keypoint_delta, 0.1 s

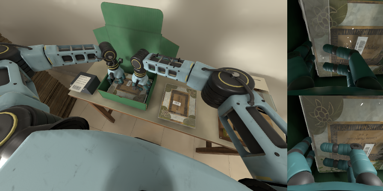R -23 496 340, -5 100 2, -95 -5 31, 24, tips 19 -58 131, 19 -17 103, -19 -17 103, -19 -58 131. L -150 495 381, 5 100 -2, 95 -6 -32, 26, tips 19 -16 115, 19 -58 131, -19 -58 131, -19 -17 103. Base. Camera 541, 0 87 50, 100 0 0

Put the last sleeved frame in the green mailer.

R500491499496499502505500499t500500500i500500500m500500500r500500500 L500492500497500502505499499t500500500i500500500m500500500r500500500 B500500500
